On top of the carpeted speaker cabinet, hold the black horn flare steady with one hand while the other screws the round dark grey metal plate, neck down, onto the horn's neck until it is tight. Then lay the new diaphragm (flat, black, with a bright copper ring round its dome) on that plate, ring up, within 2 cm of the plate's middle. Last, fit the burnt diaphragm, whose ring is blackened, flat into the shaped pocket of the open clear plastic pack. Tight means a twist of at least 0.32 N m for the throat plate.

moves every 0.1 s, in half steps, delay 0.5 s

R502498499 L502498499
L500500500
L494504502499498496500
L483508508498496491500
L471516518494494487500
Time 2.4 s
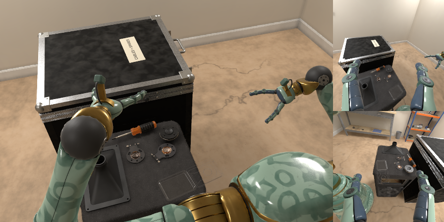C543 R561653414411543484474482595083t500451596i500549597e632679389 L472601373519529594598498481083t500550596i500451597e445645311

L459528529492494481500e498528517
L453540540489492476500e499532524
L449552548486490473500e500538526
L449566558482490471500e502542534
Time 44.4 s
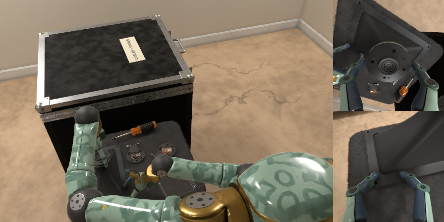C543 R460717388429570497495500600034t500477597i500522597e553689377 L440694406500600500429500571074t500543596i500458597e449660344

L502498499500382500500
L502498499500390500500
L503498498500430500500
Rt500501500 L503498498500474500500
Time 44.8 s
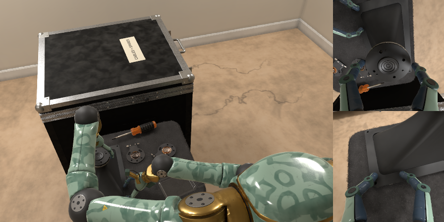C543 R460717388429570497495500600034t500477596i500522597e553689377 L440694406500600500400500492074t500543596i500458597e449662344

hold
hold
Lt500495500i500505500
hold
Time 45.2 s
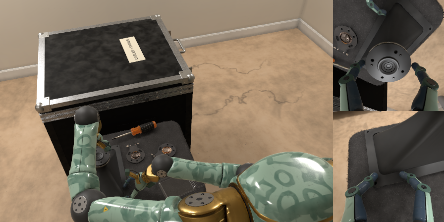C543 R460717388429570497495500600034t500477596i500523597e553689377 L440694406500600500436500423074t500543596i500458597e450663345

Ri500498500 Li500505500
Rt500502500 Lt500497500i500501500
Ri500498501 Lt500498501i500508501
Lt500490501i500520500
Lt500482500i500531497
Ri500497501 L502498499t500480500i500532496
L502498499500506500500t500479499i500532495
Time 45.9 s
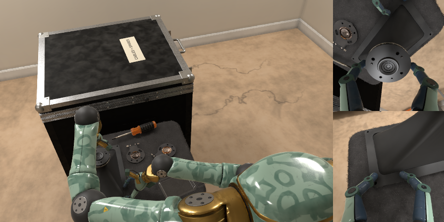C543 R460717388429570497495500600034t500477596i500523596e553689377 L440694406500600500440500420067t500539596i500461596e450664345

L502498499500542500500
L502498499500582500500
Rt500503500 L502498499500602500500
L502498499500604500500
L502498499501604502500
L502498499501606502500
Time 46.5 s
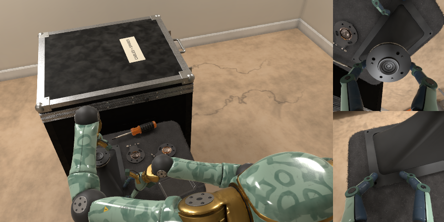C543 R460717388429570497495499600034t500477596i500522597e553689377 L441694406500600500431500428064t500538597i500463597e450663345

L502498499500606500500
Ri500496500 L502498499500606500500
L502498499500606500500
L502498499500606500500
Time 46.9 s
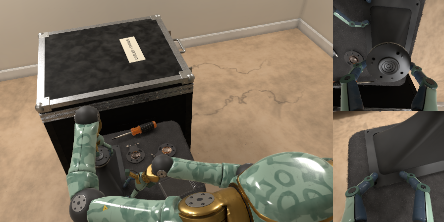C543 R460717388429570497495499600034t500477596i500522597e553689377 L440694406500600499401500485063t500537597i500463597e449662344

L504498499500606500500
Rt500503500 L504498499500606500500
L502498499500606500500
L502498499500606500500
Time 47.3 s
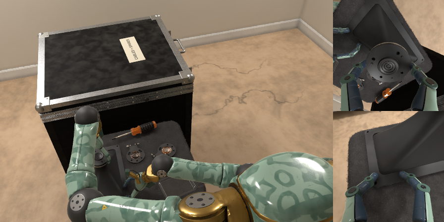C543 R460717388429570497495500600034t500478596i500522597e553689377 L440694406500600500425500566063t500537597i500463597e449660344

Ri500496500 L503498498500606500500
L503498498500606500500
L503498498500606500500
L503498498500604500500
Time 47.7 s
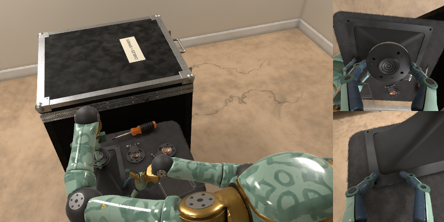C543 R460717388429570497495500600034t500478597i500522597e553689377 L440694406500600500493500600063t500537597i500463597e448659343

L503498498500604500500
L502498499500606500500
Rt500504500 L502498499500606500500
Ri500495500 L503498498500606500500
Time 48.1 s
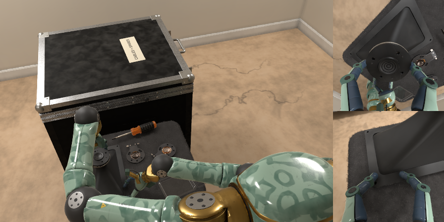C543 R460717388429570497495500600034t500477597i500522597e553689377 L440694406500600500565500576063t500537597i500463597e448658343

L503498498500606500500
L503498498500606500500
L502498499500606500500
Rt500504499 L502498499500606500500
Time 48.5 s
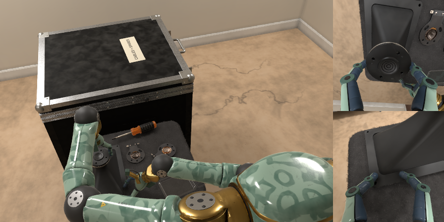C543 R460717388429570497495500600034t500478597i500522597e553689377 L440694406500600500600500510063t500537597i500463597e448657343

L503498498500606500500
L503498498500598500500
L502498499500562500500
Rt500502500i500495500 L502498499500524500500
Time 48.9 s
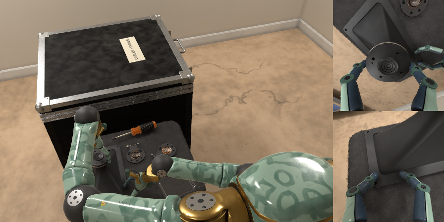C543 R460717388429570497495500600034t500478597i500522597e553689377 L440694406500600500578499437063t500537597i500463597e448657343

hold
hold
L502498499501496502500t500485500i500525498
Rt500501500 L502498499501490502500t500495501i500509501
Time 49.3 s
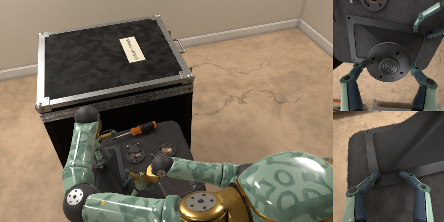C543 R460717388429570497495500600032t500479596i500522597e553689377 L441694406500600500525499403063t500537597i500463597e447656343

L502498499500474500500t500501500i500499500
L502498499500454500500t500503500i500497500
L502500499500424500500t500504500i500495500
L502500499500398500500t500505500i500495500
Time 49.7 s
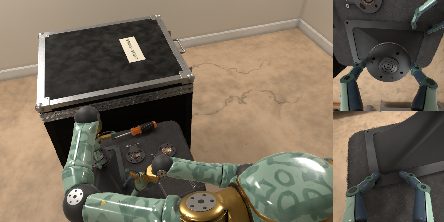C543 R460717388429570497495500600032t500479596i500522597e553689377 L441694406500600500524500403063t500537597i500463597e447656343

L500498497501384502500t500503500i500497500
Rt500501500 L502498496501382502500t500501500
Rt500500501i500494500 L503498498500382500500
Rt500500501 L502498499500382500500t500499500
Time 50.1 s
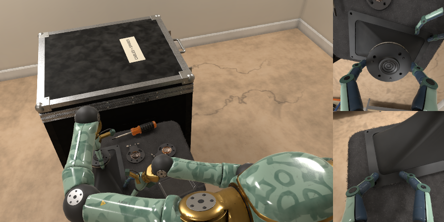C543 R460717388429570497495500600032t500479596i500522597e553689377 L440694406500600500555500416070t500541597i500460597e448657343

L502498499501382502500
Rt500499500 L502498499501382502500
L502498499500382500500
L502498499500382500500
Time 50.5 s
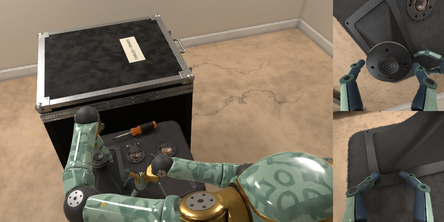C543 R460717388429570497495500600032t500479596i500522597e553689377 L440694406500600500599500487076t500544597i500457597e448657343

Ri500495500 L503498498500382500500
L503498498500382500500
L503498500500382500500
L503500500500382500500
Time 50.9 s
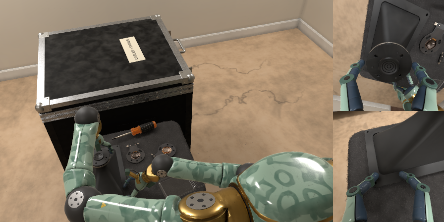C543 R460717388429570497495500600032t500478596i500522597e553689377 L440694406500600500574500567075t500543597i500457597e448658343

Rt500499500 L502498499500382500500
L502498496500382500500
L503498498500382500500
L502498499498382501500
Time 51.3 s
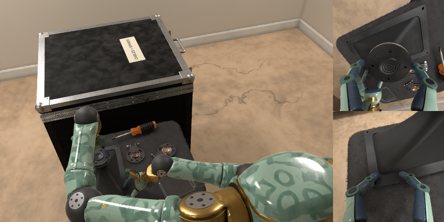C543 R460717388429570497495499600032t500478596i500522597e553689377 L440694406500600500508500600075t500543597i500457597e448659343

L502498499500382500500
L502498499501382502500
Ri500496500 L502498499500382500500
L504498499500382500500
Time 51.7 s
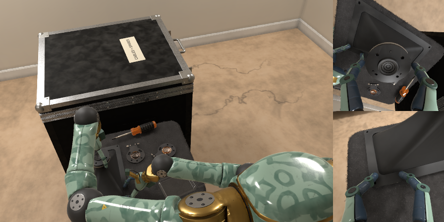C543 R460717388429570497495499600032t500478596i500521597e553689377 L440694406501600500429501571075t500543597i500457597e449661344

Rt500499501 L503498498500382500500
L502498499500390500500
L502498499500430500500
L502498499500474500500
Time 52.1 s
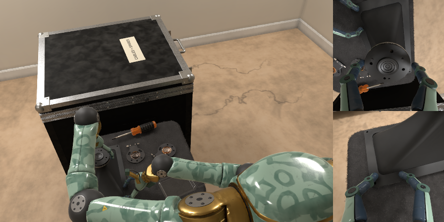C543 R460717388429570497496499600032t500478596i500521597e553689377 L440694406500600500402500481075t500543597i500457597e449662344

hold
hold
Rt500498500i500496500 Lt500495500i500505500
hold
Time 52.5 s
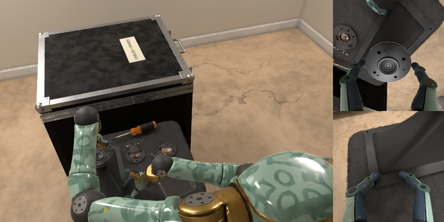C543 R460717388429570497495500600032t500478596i500522597e553689377 L440694406500600500439500421075t500543597i500457597e450664344

L503498498
Rt500498501 Lt500498500i500501500
Lt500498501i500507501
Lt500490501i500519500
Lt500482500i500530497
Lt500481499i500531496
L502498499500506500500t500479498i500532495
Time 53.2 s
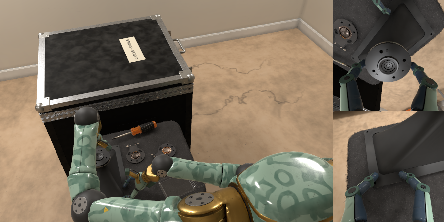C543 R460717388429570497495500600032t500478596i500521597e553689377 L440694406500600500440500420068t500539597i500460597e450664344

L502498499500542500500
Rt500497500i500497500 L502498499500582500500
L502498499500600500500
L502498499500604500500
Rt500497501 L502498499501606502500
L502498499501606502500
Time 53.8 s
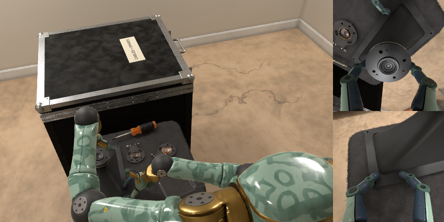C543 R460717388429570497495500600032t500478596i500522597e553689377 L440694406500600500436500423064t500537597i500463597e450664344

L503498498500606500500
R504512499 L502498499500606500500
Ri500497501 L500498497500606500500
L500498497500604500500
